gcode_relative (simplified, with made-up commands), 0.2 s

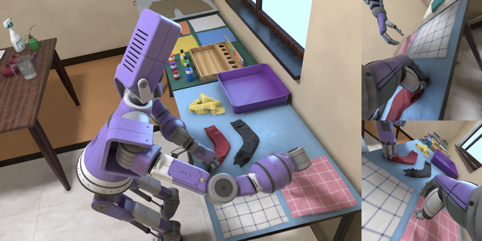R 585 -109 854, 0 0 -100, -17 99 0, 48, tips 15 15 124, 21 78 126, 4 79 125, -12 79 122. L 322 28 775, 17 18 -97, -85 52 -5, 2, tips 16 -41 122, 21 -57 124, 4 -59 124, -12 -56 122. Base. Camera 302 -881 1876, -6 75 -66, 99 -3 -13

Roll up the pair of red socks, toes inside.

T1 G91 G1 X0.0 Y0.0 Z0.0 A0.0 B0.0 C0.0 S48.3
T2 G91 G1 X0.7 Y0.0 Z3.9 A-1.1 B0.6 C0.0 S0.0
